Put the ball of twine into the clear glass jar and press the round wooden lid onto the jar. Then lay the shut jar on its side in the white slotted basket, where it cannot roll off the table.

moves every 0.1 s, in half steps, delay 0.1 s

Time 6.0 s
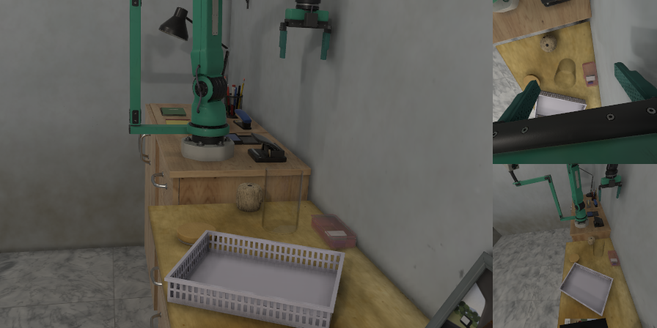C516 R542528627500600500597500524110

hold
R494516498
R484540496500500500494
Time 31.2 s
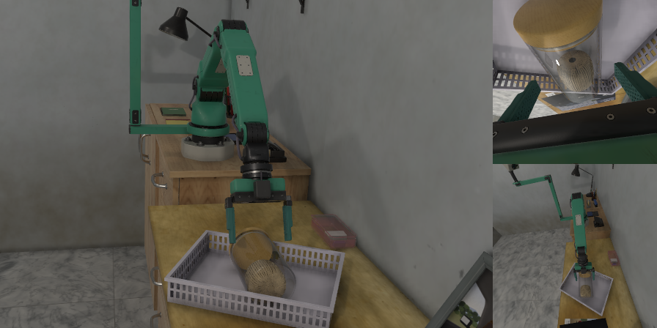C516 R514610507510589455597500523110

R495424518
R498454510
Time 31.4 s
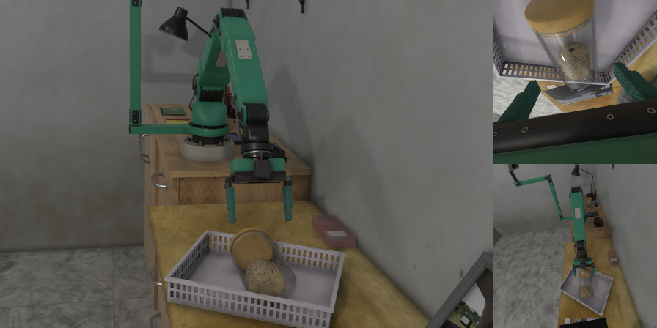C516 R513601509510589456597500523110

hold
R499494502
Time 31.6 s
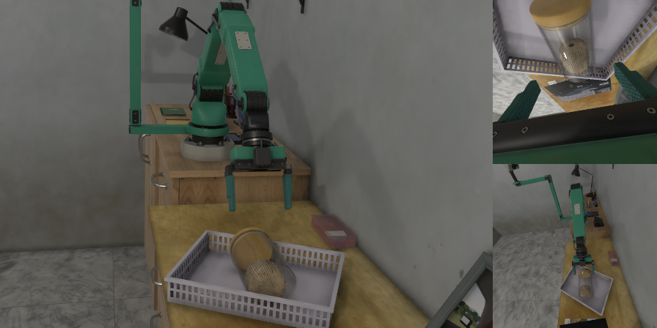C516 R513596510510589456597500523110

hold
hold
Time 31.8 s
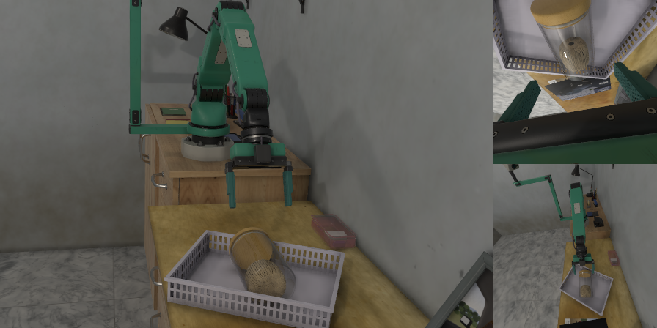C516 R513595510510589456597500523110

hold
hold
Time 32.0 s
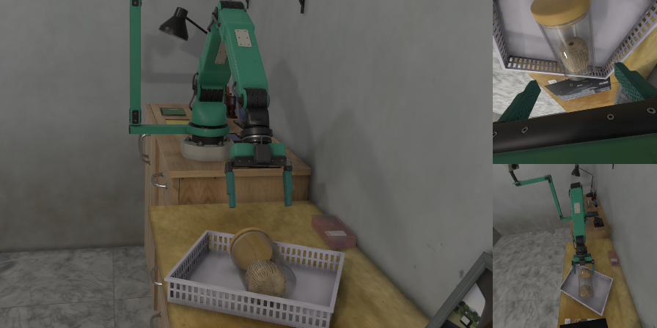C516 R513595510510589456597500523110

hold
hold
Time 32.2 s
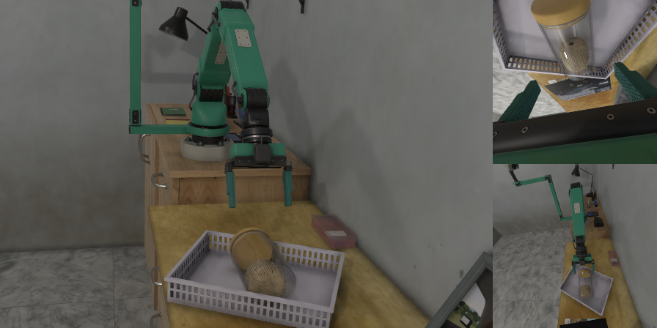C516 R513595510510589456597500523110

hold
hold
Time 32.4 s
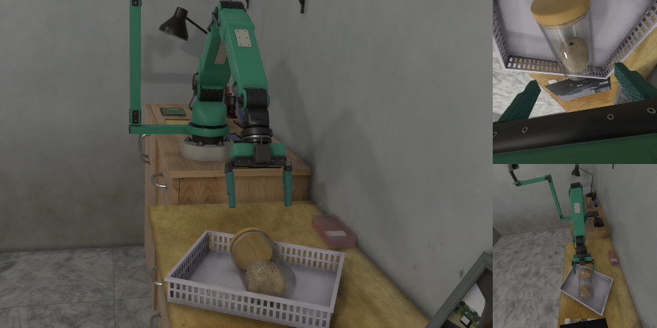C516 R513595510510589456597500523110

done
